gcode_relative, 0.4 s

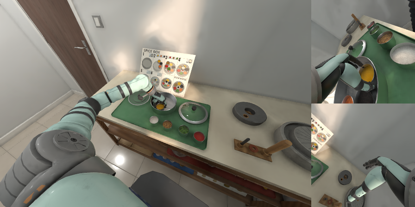R 522 -138 537, 0 0 -100, 100 0 0, 81, tips 13 -10 103, 18 89 104, 3 90 105. L 501 279 57, 0 0 -100, -36 93 0, 33, tips 13 -7 105, 13 -69 105, 5 -37 53. Base. Head 32 42. Camera 119 45 569, 56 39 -73, 52 -85 -6

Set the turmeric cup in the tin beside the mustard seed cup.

T1 G91 G1 X-0.1 Y-0.4 Z0.0
T2 G91 G1 X-0.2 Y-0.1 Z-8.4 A0.0 B0.0 C0.0 S18.1
